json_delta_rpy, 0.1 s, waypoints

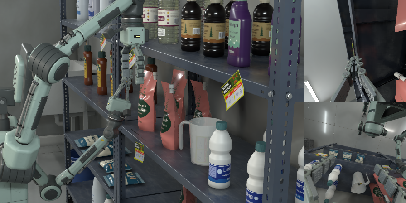R 431 -216 708, 0 0 -100, 0 100 0, 116. L 565 217 653, 31 4 95, 95 -8 -31, 0. Camera -59 -1636 987, 35 91 -22, 93 -36 1

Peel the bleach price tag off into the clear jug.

{"right": {"position": {"x": -0.1, "y": 0.1, "z": 0.1}}, "left": {"position": {"x": -17.4, "y": -29.4, "z": -2.9}, "rotation": {"roll": 12.7, "pitch": 4.3, "yaw": 1.2}}}
